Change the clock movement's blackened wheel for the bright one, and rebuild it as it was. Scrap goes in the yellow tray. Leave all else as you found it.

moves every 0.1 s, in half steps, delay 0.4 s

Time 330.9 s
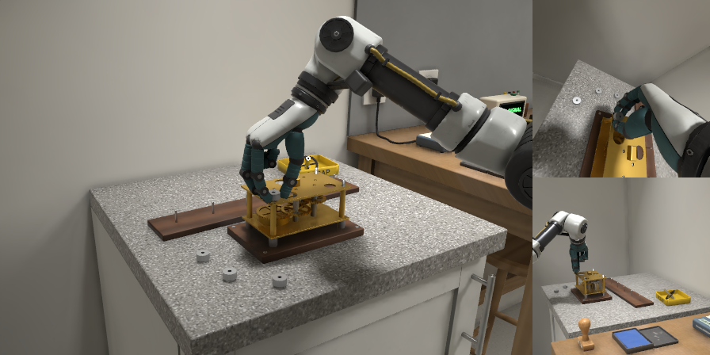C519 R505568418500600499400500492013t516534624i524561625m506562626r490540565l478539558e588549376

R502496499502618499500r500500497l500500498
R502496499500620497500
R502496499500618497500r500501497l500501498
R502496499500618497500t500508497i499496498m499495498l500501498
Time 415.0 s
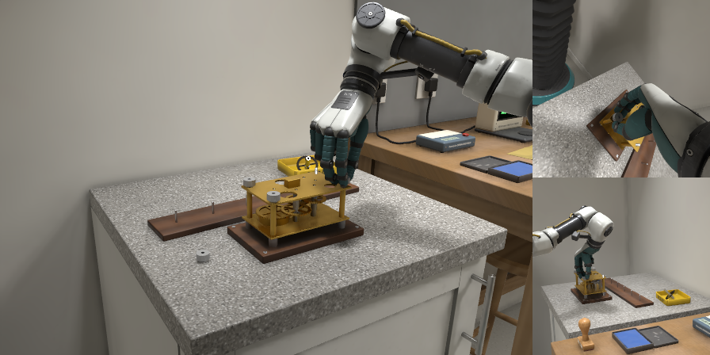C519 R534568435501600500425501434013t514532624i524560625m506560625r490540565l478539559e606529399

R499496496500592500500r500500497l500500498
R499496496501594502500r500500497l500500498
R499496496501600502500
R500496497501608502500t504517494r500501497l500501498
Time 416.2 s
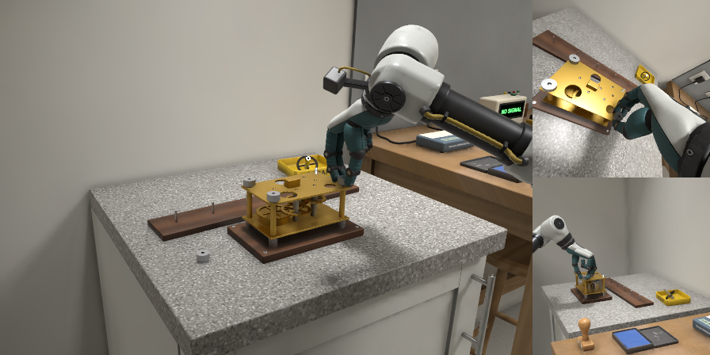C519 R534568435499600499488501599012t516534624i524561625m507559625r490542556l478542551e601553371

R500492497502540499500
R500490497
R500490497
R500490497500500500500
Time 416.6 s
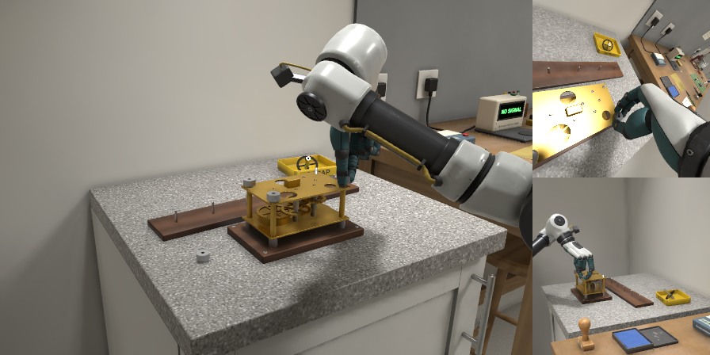C519 R534568435499600499542501591012t516533624i524561625m507559625r490543556l478542550e580553365

hold
hold
R500494497500476500500t500513496i499493498m499494497
R500496497500450500500t500504499i500498499m500498499
R503498498500418500500t500499500i500501500m500501500
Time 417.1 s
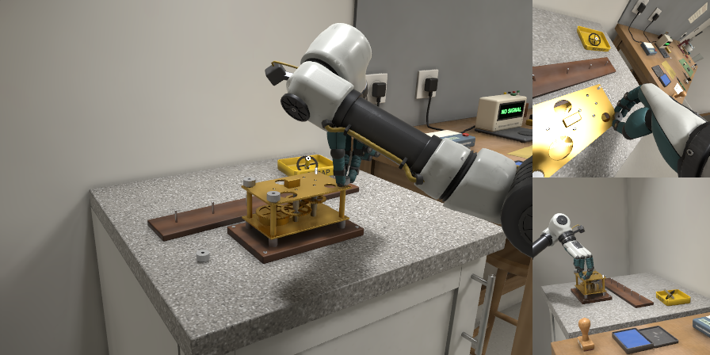C519 R534568435500600499549501587012t516533624i524561625m507559625r490543556l478542550e578552365

R503498498501398502500t500497500i500503500m501503500
R502496499501386502500t500497500i500503500m500503500
R500496497500382500500
R500498497500382500500i500501500m500503500r500499502l500499501
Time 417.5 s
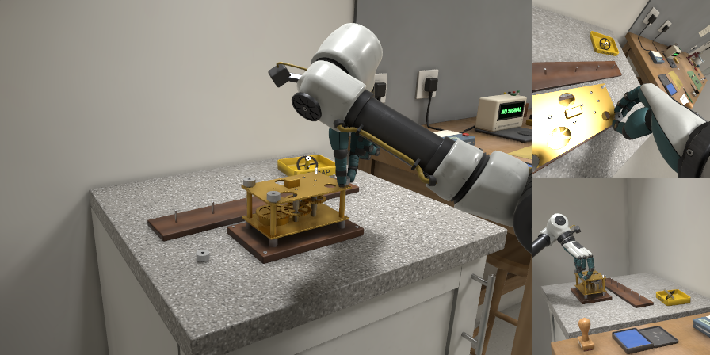C519 R534568435500600499522501597014t516532624i524562625m507560625r490543556l478542550e585554366

R499500496498380501500t499499500r500498504l500499503
R499498496498386501500m500502500r500496505l501498506
R499498496498390501500r500498506l500499504
R499498498498396501500r500500504
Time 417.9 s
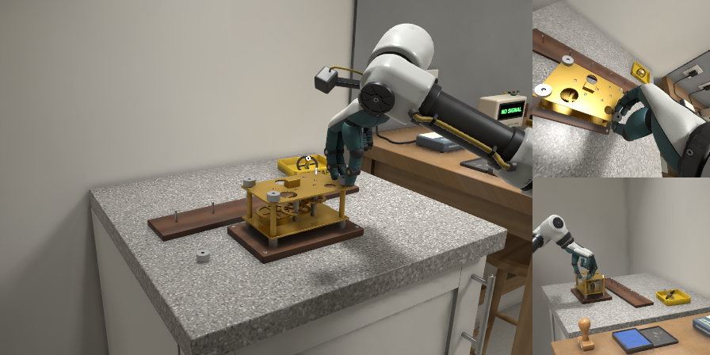C519 R534567435501600500449500586020t516529624i524565625m507563625r490543556l478542551e612548377

R500498500498404501500r500501503l500500502
R498498501498410501500r500500502
R498498501497410500500r500500502
R497496500498406501500r500500502l500500502
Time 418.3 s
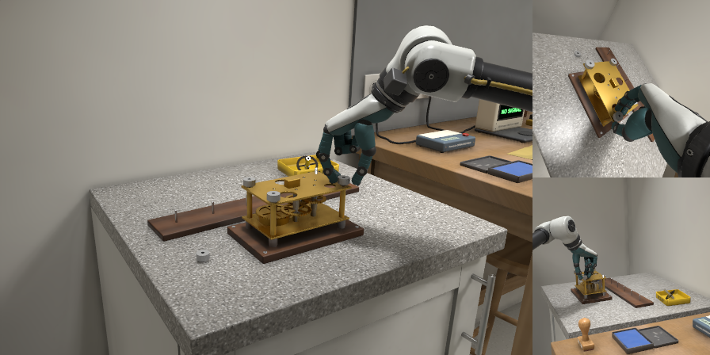C519 R534568435501600501405501530022t515529624i524565625m507565625r490540563l478540556e629528394

R499496498498398501500
R498496497500390500500t500502500i500499500m500498500l501499502
R498498497500398500500t500505500i500496500m500495500
R496496495500416500500
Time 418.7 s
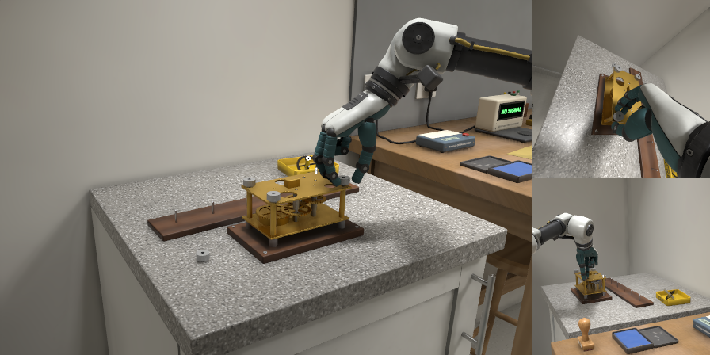C519 R534568435501600500404501471022t515529624i524565625m507565625r490540565l478540558e621526399

R500498497499462498500t499504500i500496500m499495500
R502496496500514497500t499499500i500495500m500501500
R503498498502564499500t500505498i499499499m500499499
R506498498502596499500t501510497i499498499m500497498r500500498l500501498
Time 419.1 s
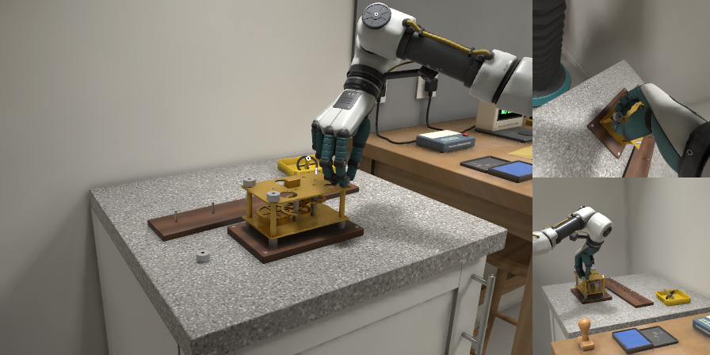C519 R534568435499600500442500419016t516532625i524562625m507562625r490541566l479539560e598530399

R504498499500608500500t502514496i499497498m499494498r500500497l501500497
R502496496500606500500t502511497i499495498l501500497
R499496496501598502500t501508497i499494498r500500497l501500497
R499496496501594502500t501508498m500493497r500500497
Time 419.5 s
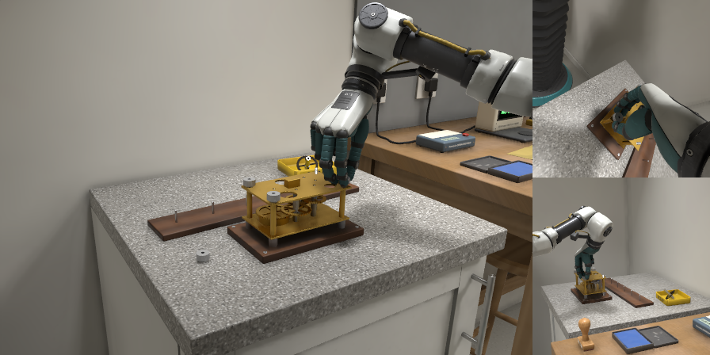C519 R534568435501600500422501438014t515533624i524561625m507562625r490541566l479539559e608529399

R498496497501594502500r500500497l500500498
R500496497501596502500r500500497l500500498
R500496497501602502500
R500496497502608499500r500501497l500501498
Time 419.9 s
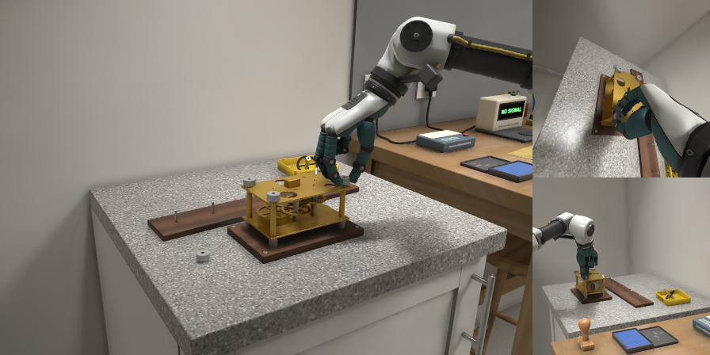C519 R534568435501600500400501499013t515534624i524561625m506561625r490540562l479539555e627524398

R499496498502614499500
R499496498502618499500
R499496498502618499500t501509497r499501498l500501499
R500496497500618497500
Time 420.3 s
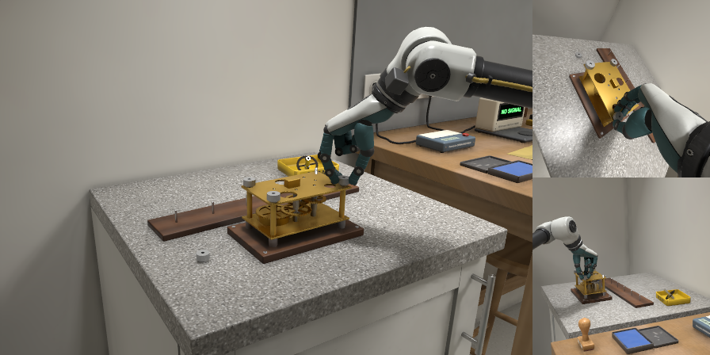C519 R534568435500600499420500560013t515534624i524561625m506561625r490540559l479540553e625536388

R500496497500618497500
R500496497500610497500m500495498r500502499l500501499
R500496497502592496500
R502496499503552498500t500505499i499497499m500497499r500501500
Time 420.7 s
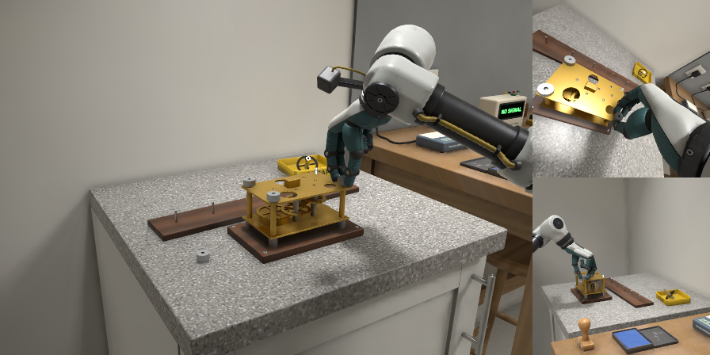C519 R534568435499600499485501599013t516534624i524561625m506560625r490542557l478541552e598553370

R502496499502500499500t500501500i500499500m500499500r500499500l500499501
R503496498500450500500t500498500i500502500m500502500
R504496499500410500500t500497500i500504500m500503500r500499500
R504496499500390500500
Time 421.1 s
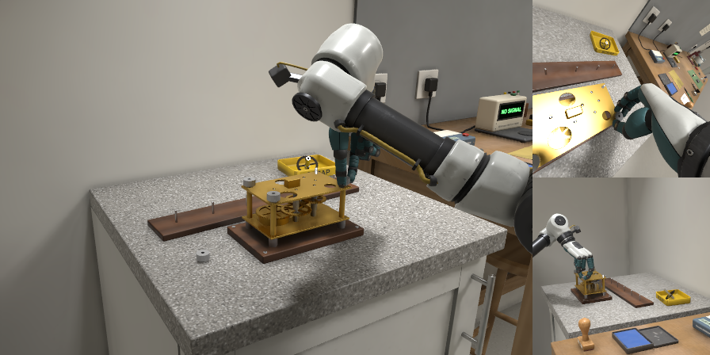C519 R533568435500600500543500590013t516533624i524561625m506561625r490543556l478542551e579553365

R502496499500382500500m500502500
R499496498501380502500t500499500i500499500r500499502l501500501
R498496497501380502500i500499500m500501500r500499504
R499496496498382501500i500500501m500501500l501499505
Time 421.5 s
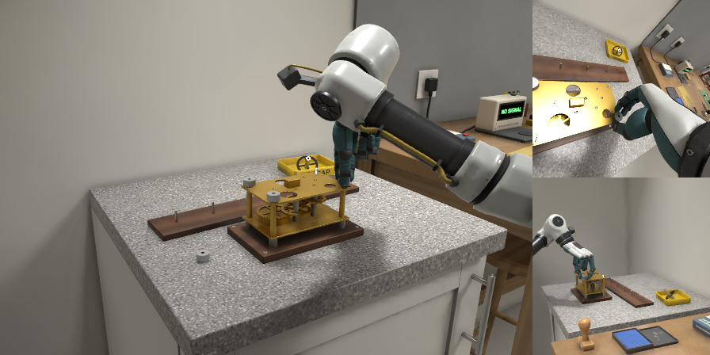C519 R534568435500600499498501600019t516530624i524565625m506563625r490542556l478541552e593554368

R498496494498386501500t499499500i500501500r500499506
R498494497498392501500
R496494498498398501500r500500504l500500502
R497494500498406501500l500500502
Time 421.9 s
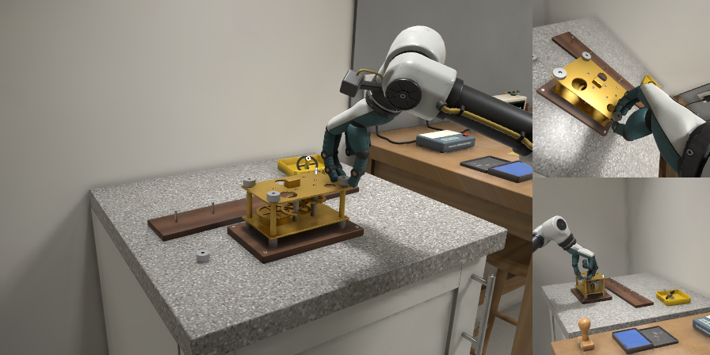C519 R534568435501600500428501570020t516530624i524565625m506564625r490541560l478540553e621541384

R497496500498408501500
R497496500498406501500l500499501
R497496500498402501500
R496496498498394501500
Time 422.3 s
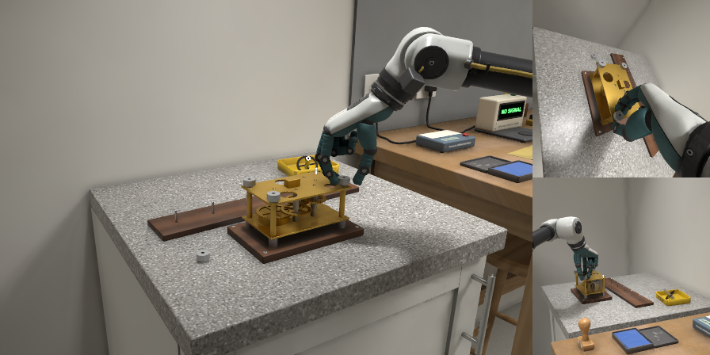C519 R534568435502600501400502510022t515529624i524565625m506565625r490540565l478540558e628525397

R498496497498392501500t500505500i500496500m500496500r500500501l501500501
R496496495498404501500
R498496497500426500500t500505500i500496500m500496500
R500496497502458499500t500499500i500496500m500501500
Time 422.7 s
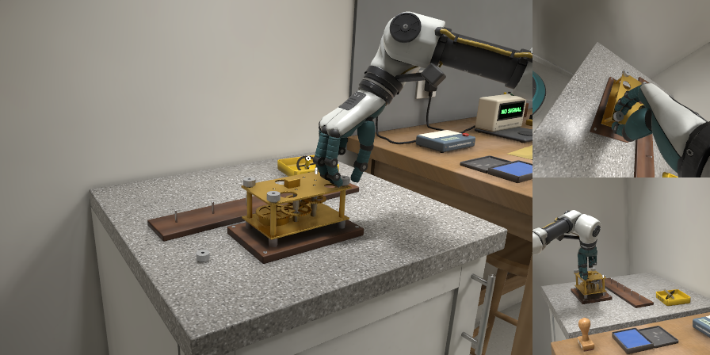C519 R534568435501600500414501449022t515529624i524565625m506565625r490540565l478539559e613528399

Ri500496500
Rt500503499i499500500m500499500
Rt500509498i499500499m500496499r500500499l500500499
Rt501510498i499499499r500500497l500500497
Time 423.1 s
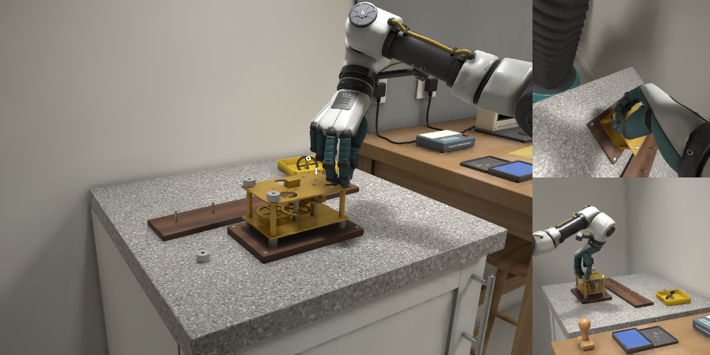C519 R533568435500600500450500413016t515531625i524561625m506561625r490540566l479539560e594529399

R500496497500500500500t501507498
R500496497500506500500t501507498i500496499m500496499r500500497l501500497
R500496497500526500500t501508498r500500497l501501498
R500498497500552500500l501501498
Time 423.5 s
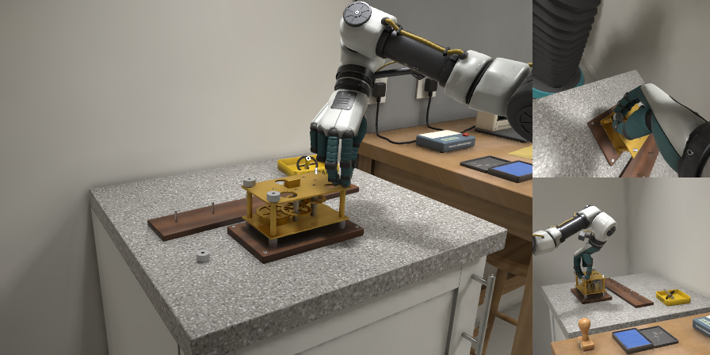C519 R534568435500600500451500413014t515533624i523561625m506561625r490540565l479539558e593530399

R502498496500582500500r500500497l500500498
R503496498500602500500t501509498l500500498
R503496498500606500500m500496498r500501497l500500498
R502498496501600502500t501510497i499495498m499494497l500501498
